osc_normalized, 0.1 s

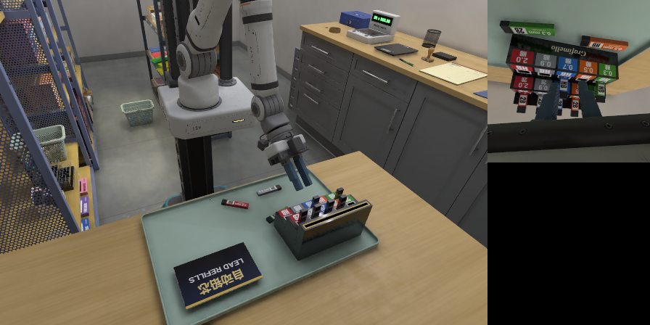R 591 133 956, 75 16 -65, -32 94 -14, 26. Base. Camera 1066 -228 1460, -73 30 -61, 36 93 2

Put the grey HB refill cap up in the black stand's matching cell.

[-0.032, -0.005, -0.009, -0.097, 0.075, 0.120, 0.52, 0.000, 0.000, 0.000]
